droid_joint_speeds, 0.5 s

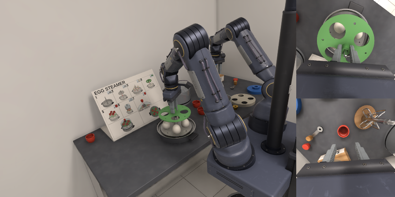R joints -15 42 -57 74 18 69 -15, 522 -400 142, 1 0 -100, 34 94 0, 54. L joints -34 21 -18 108 -15 58 44, 403 129 147, 0 0 -100, -31 95 0, 22. Torso joints 516. Camera -281 753 688, 74 -51 -44, -62 -77 -15

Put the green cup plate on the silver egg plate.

[0.00, 0.00, 0.00, 0.00, 0.00, 0.00, 0.00, 0.51, -0.02, 0.07, -0.08, 0.05, 0.03, -0.13, -0.04, 1.00, 0.000]
